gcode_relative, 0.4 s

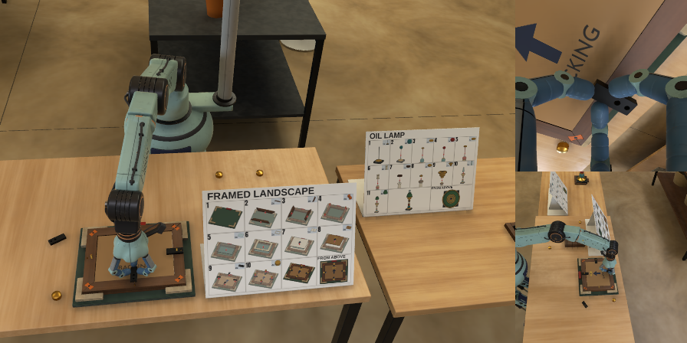R 646 -123 57, 0 0 -100, 100 -1 0, 18, tips 0 -16 131, 16 8 133, -15 7 133. Base. Camera 1537 -32 1221, -72 18 -67, 17 98 8

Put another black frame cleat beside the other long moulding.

G91 G1 X0.0 Y0.1 Z-2.0 A-0.2 B2.0 C0.7 S2.7
M100 (thumb) 0.0 -1.0 1.4
